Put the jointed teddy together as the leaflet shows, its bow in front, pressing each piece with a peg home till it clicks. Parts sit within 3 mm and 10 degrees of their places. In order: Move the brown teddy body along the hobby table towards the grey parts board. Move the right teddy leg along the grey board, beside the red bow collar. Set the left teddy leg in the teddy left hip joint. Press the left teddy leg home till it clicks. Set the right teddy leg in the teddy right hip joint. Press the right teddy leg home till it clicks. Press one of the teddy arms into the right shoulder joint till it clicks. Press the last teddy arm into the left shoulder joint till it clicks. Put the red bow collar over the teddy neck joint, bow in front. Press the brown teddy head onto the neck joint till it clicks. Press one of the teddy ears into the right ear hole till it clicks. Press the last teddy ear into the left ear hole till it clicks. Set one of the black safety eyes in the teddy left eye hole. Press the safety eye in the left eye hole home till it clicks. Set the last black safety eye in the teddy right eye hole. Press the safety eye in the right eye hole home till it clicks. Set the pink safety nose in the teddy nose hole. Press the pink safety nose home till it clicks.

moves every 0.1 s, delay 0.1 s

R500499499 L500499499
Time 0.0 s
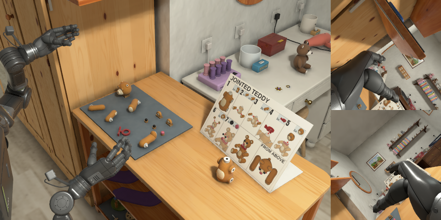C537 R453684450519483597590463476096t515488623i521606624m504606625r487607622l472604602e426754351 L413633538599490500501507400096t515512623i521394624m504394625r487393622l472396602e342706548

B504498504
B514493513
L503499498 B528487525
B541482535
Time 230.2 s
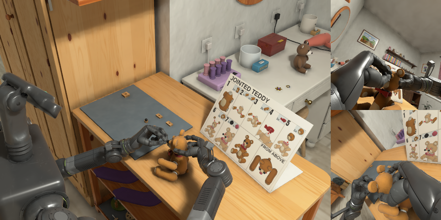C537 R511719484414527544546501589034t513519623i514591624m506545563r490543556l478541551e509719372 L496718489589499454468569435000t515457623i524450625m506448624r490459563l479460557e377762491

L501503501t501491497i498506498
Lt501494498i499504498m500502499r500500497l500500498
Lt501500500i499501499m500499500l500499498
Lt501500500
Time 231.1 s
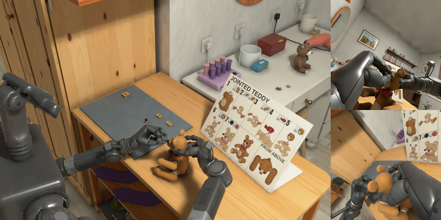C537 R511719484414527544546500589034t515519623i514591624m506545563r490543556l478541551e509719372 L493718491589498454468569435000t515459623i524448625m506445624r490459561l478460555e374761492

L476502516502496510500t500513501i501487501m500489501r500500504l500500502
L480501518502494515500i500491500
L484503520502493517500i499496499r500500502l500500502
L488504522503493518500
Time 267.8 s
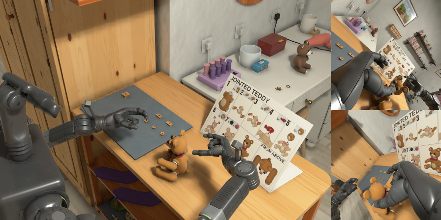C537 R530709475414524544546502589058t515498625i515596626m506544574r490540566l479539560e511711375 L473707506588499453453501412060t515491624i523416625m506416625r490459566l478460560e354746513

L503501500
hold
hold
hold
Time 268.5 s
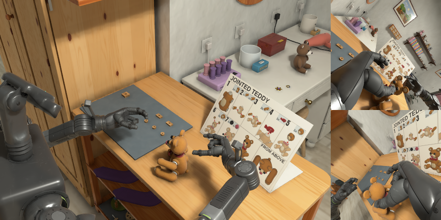C537 R530709475414524544546502589058t515498625i515596626m506544574r490540566l479539560e511711375 L473707506588499453453501412060t515491624i523416625m506416625r490459566l478460560e355746513

done
